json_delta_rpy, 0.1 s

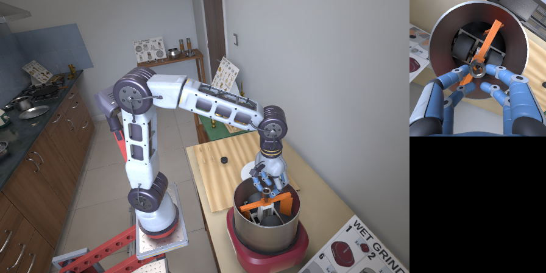R 692 -195 277, 1 -1 -100, -47 88 -1, 26, tips 18 -21 146, 18 21 146, -18 13 143, -18 -12 144. Base. Camera 419 -671 870, 14 81 -56, 96 -25 -12

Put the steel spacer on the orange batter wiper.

{"arm": {"position": {"x": 0.4, "y": -0.2, "z": -5.2}, "grip": 0.09}}
